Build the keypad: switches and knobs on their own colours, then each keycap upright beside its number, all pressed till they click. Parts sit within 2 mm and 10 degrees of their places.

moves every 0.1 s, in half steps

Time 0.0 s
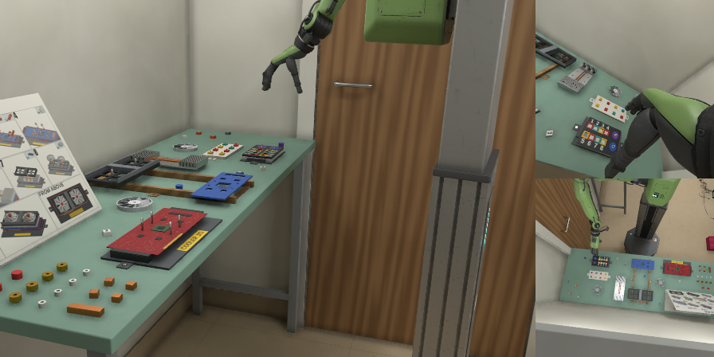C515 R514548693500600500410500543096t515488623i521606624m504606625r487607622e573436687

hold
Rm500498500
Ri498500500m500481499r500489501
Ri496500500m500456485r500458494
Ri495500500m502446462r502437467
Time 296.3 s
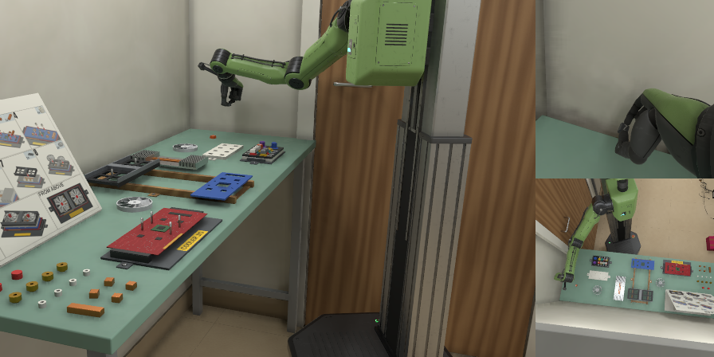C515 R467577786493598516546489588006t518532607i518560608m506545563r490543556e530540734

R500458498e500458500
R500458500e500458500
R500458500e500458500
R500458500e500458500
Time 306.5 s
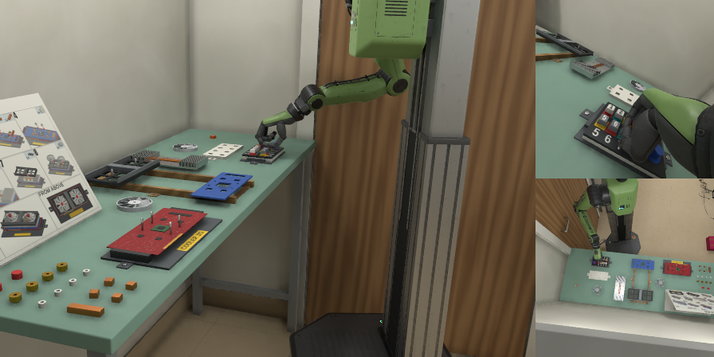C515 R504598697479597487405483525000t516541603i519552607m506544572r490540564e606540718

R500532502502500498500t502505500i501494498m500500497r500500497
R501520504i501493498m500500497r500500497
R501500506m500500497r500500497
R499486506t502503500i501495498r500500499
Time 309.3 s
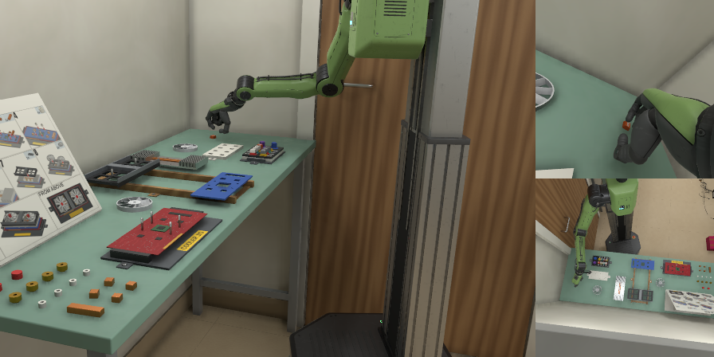C515 R457598758492599515428484567014t517526606i517568607m507544574r490540566e554544724

R482526570494524491500
R490514546497516494500
R498502525
R502498510500502500500
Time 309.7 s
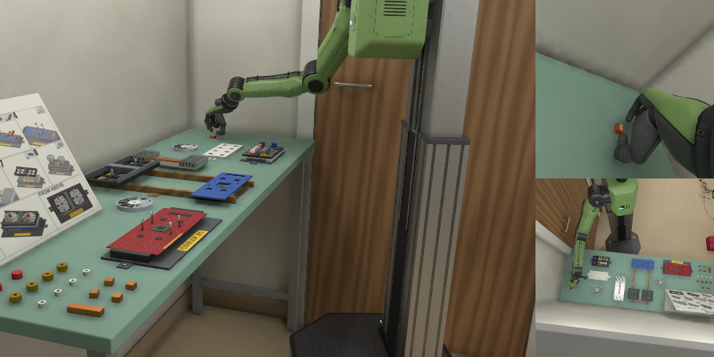C515 R455601766497599513434488575014t517526606i517568607m507544574r490540566e544541723

hold
hold
hold
hold
R492504503
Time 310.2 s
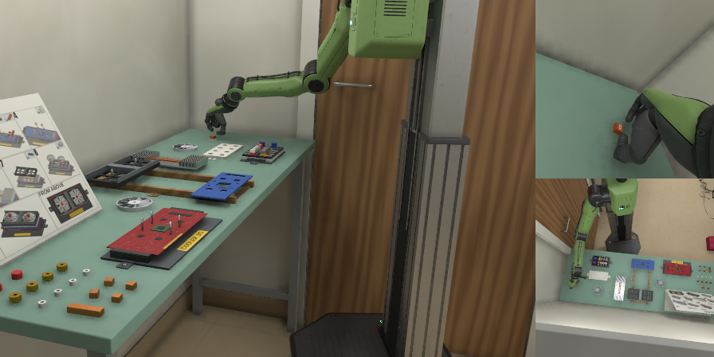C515 R455601767497599513435488575014t517526606i517568607m507544574r490540566e544541723

R485510507498500500500
R489520504496500503500
R496524501
R500514500
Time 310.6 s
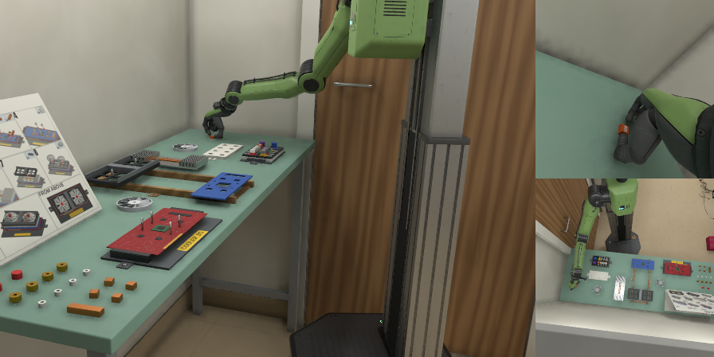C515 R453605767496599511435489575014t517526606i517568607m507544574r490540566e540541721

hold
hold
Rt500504500i500496500
Rt500505500i500495500
hold
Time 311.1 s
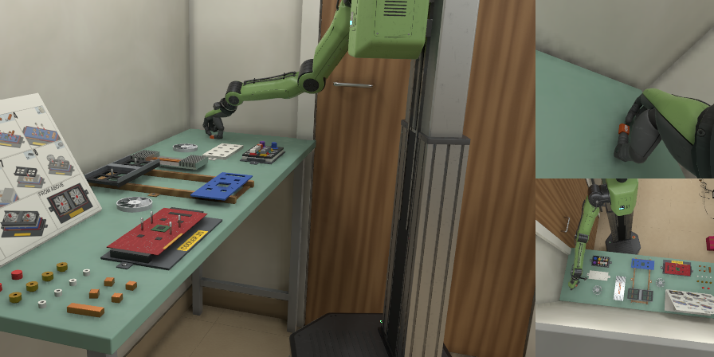C515 R453605768496599511434489575010t517529606i518565608m507544574r490540566e540541721

Ri501495500
Rt500501500i501495500
Rt500502500i501495500
Ri499500500
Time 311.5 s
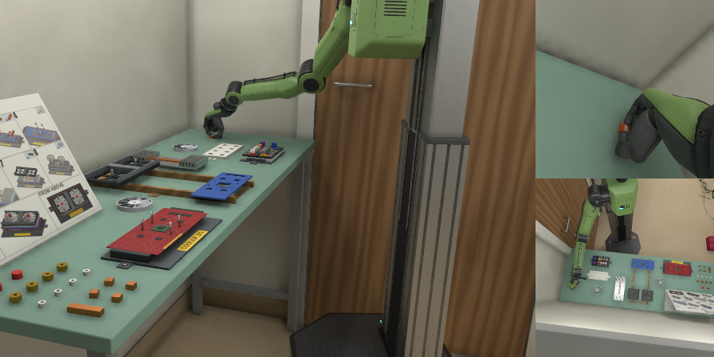C515 R453605768496599511434489575005t518531607i518560608m507544574r490540566e540541721

R500502500t500501499i500498499
Rt501503498i501496498m500500497r500500497
Rt500504497i501494497
Rm500500497r500500497
